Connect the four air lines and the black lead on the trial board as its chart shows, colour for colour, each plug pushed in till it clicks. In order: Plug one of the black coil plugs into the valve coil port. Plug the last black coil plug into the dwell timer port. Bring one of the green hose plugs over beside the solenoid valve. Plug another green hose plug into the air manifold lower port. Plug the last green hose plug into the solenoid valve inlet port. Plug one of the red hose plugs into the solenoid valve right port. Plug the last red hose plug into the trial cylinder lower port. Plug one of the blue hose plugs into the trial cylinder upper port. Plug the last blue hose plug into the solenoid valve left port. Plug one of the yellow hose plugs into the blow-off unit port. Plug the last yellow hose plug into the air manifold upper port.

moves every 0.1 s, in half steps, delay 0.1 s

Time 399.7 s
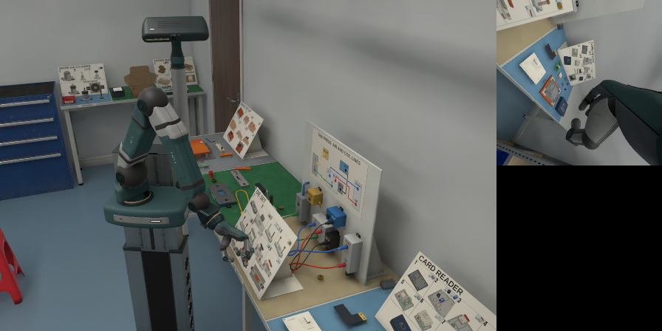C526 R493721522507573432600496507012t518528606i517566608m506543574e426605579

R500500500 B490501489
B494501494
B497501499
B495501503
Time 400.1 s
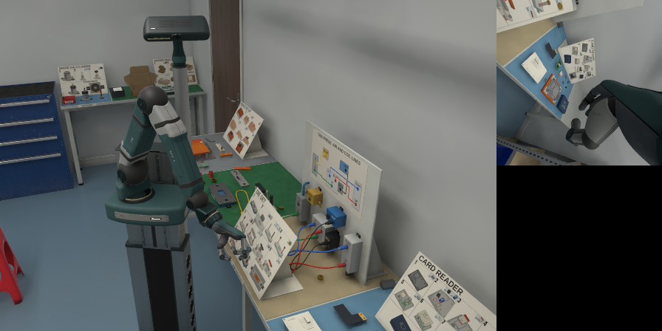C526 R492721524506573432600496505012t518528606i517566608m506543574e425605582

B489501507
B481501514
B474500522
R501498506 B468500531
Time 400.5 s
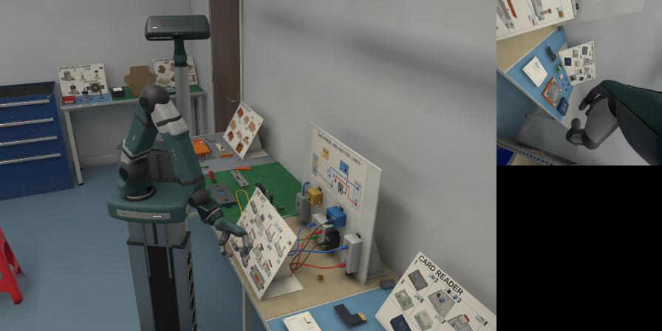C526 R494722532507573432600496506012t518528606i517566608m506543574e427605590

B462499537
B456498542
R500500503 B451497546
B446497547
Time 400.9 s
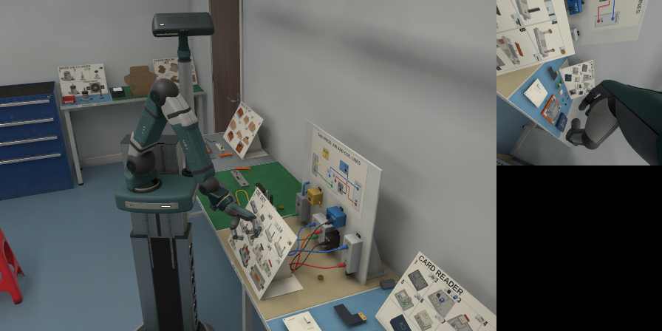C526 R504722560514573433599496516012t518528606i517566608m506543574e432605611

B441496549
B437496551
B433495551
B431495552
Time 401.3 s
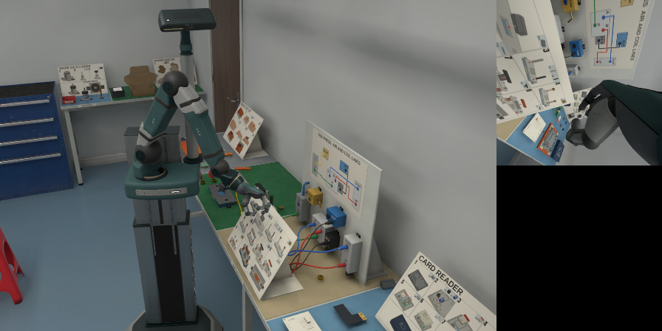C526 R514722603523573436595496530012t518528606i517566608m506543574e435605643

R499498502 B429494552
B427494551
B426495549
B426495548
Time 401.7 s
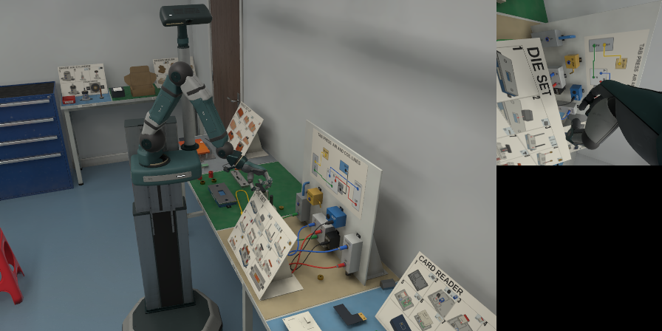C526 R518722653533573440590496544012t518528606i517566608m506543574e433605680

R498500499500500500500 B426495549
B427495548
B430495546
B432496544
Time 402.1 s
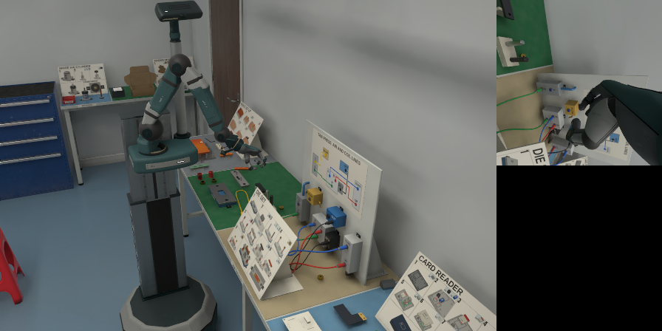C526 R513722703542573446581496558012t518528606i517566608m506543574e426605716

B435496541
B439496540
B443497537
B447497532
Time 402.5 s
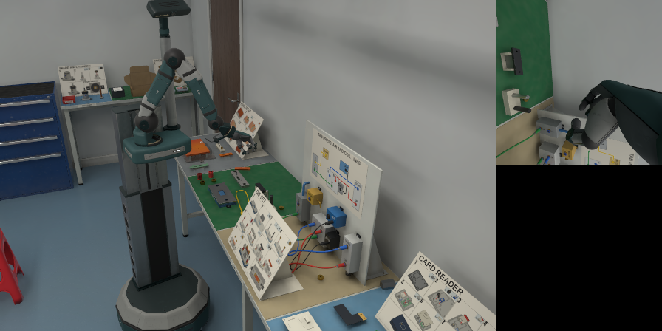C526 R503722744548573452573496568012t518528606i517566608m506543574e415605746

B452498529
B458498525
B464498521
B470499516
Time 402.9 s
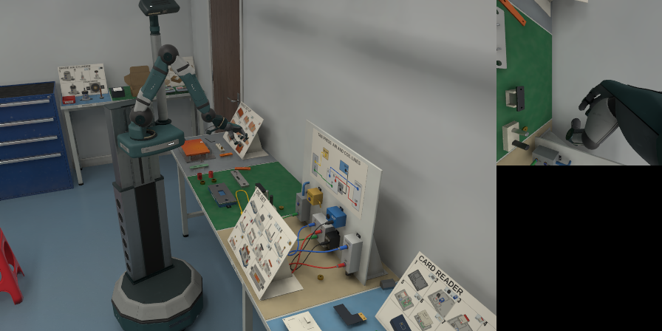C526 R493722773553573457566496575012t518528606i517566608m506543574e405605766

R501500496 B476499509
B483499506
B490499503
B497499502
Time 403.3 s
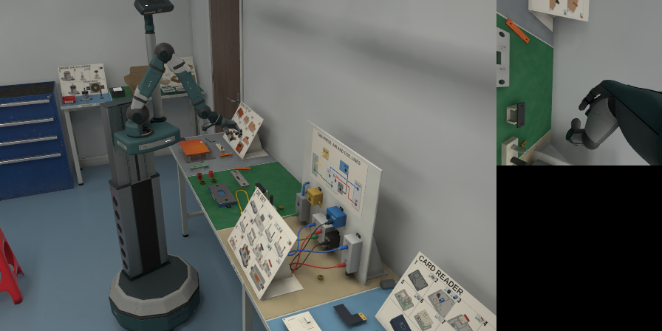C526 R488721782554573458564496576012t518528606i517566608m506543574e400605773

B506499510
B517500525
R503500500 B528501545
R503502500 B538502562
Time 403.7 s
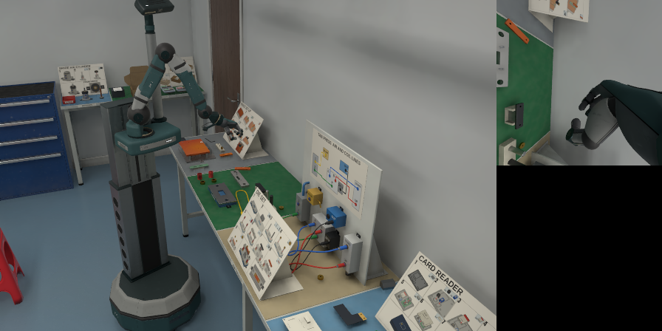C526 R491721784556573461561496579012t518528606i517566608m506543574e404605771

R502502501 B545503572
B549504578
B551504580
R499500502 B550505578
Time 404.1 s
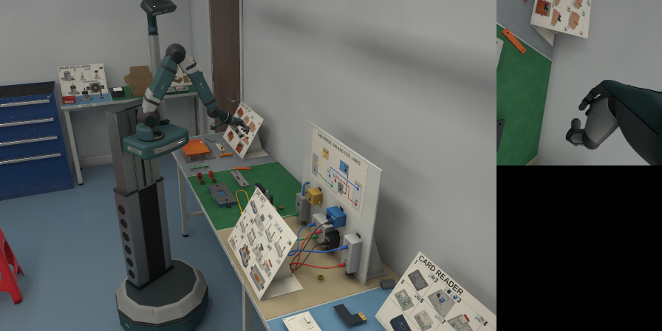C526 R501722796562573472546496589012t518528606i517566608m506543574e415605768

B547504572
B541504561
B533503549
B523503533
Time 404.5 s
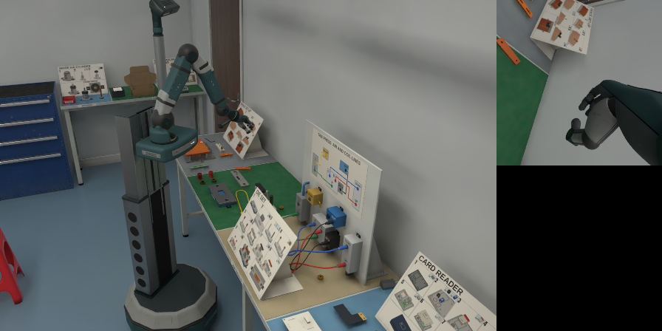C526 R508722812566573485526496597012t518528606i517566608m506543574e432605767

R497498500 B512502516
R500498497
R498498499
hold
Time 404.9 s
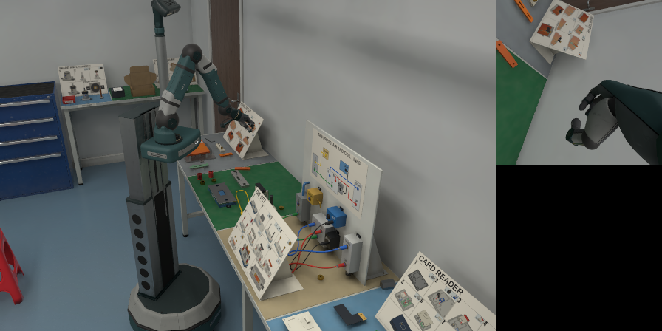C526 R509722815567573487523496597012t518528606i517566608m506543574e434605767

hold
hold
hold
R499520477500506503500t500499500i500501500 B500500500
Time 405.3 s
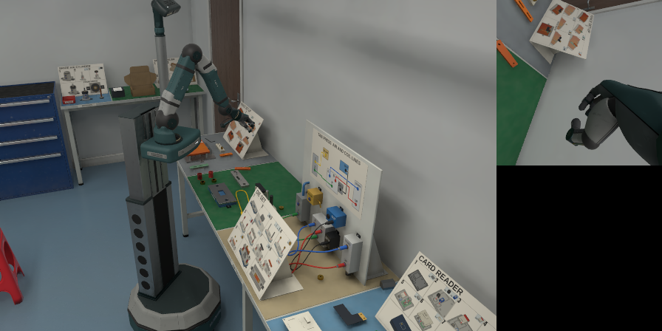C526 R509722815567573487523496597012t518528606i517566608m506543574e434605767

R500542453501512506500
R498558434502516507500
R497566423502520507500
R492568415501522508500
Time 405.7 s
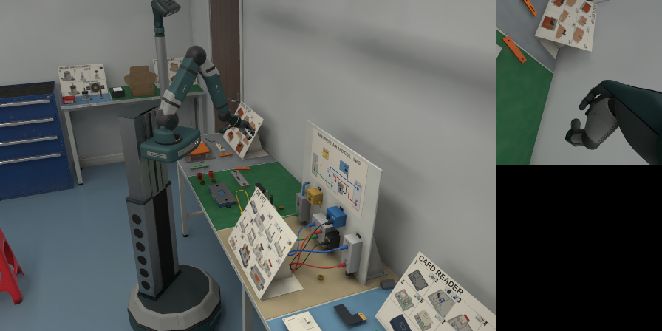C526 R508733802562576481534496594013t518527606i517567608m506543574e442609768

R492566415501522508500
R492566412502522507500
R490564411504524505500
R489562410502524504500
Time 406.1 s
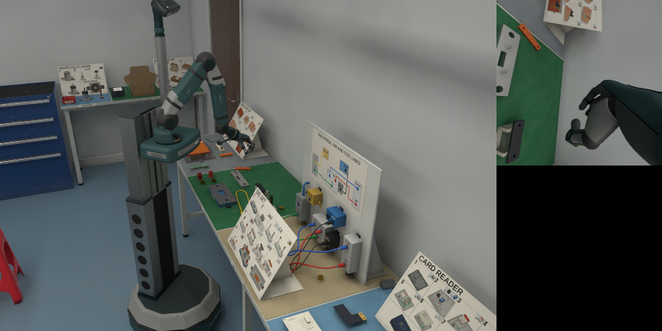C526 R506747784553580473550496587013t518527606i517567608m506543574e454617766

R488562412502524504500
R486562411502524504500
R484562409500524503500
R483560408500526503500
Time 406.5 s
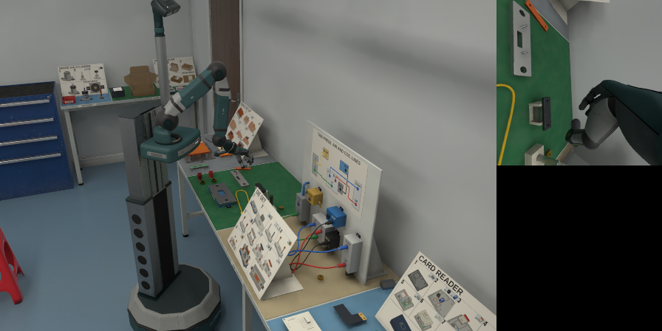C526 R502761765546582466564496576013t518527606i517567608m506543574e468628760

R482558410500526503500
R482558410502526501500
R483558408500528503500
R484556407500528503500
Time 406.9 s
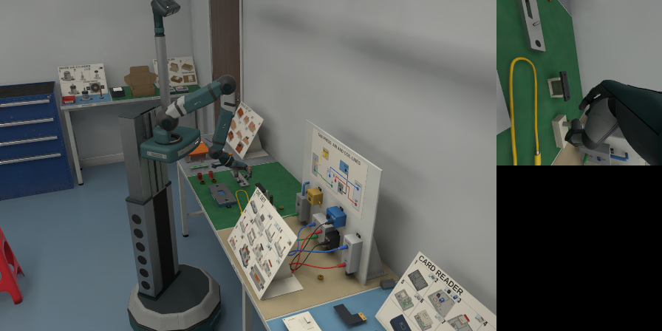C526 R498772749538583459577496564013t518527606i517567608m506543574e476639752

R484556407499528502500
R484554407498526503500
R487552409498526503500
R491542421498522503500
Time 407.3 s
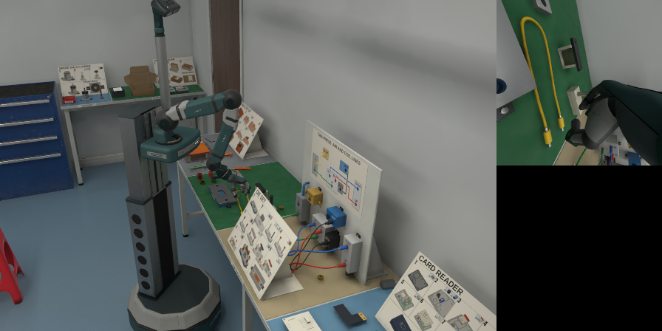C526 R495786727526584452589499545013t518527606i517567608m506543574e482655732

R493532438498518503500
R494518464499510502500
R498506486
hold
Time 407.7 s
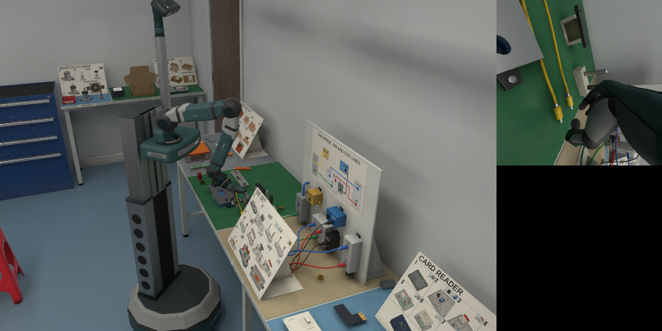C526 R493790718521584450593500538013t518527606i517567608m506543574e482659725

hold
R500512500
R502526501
R503536502
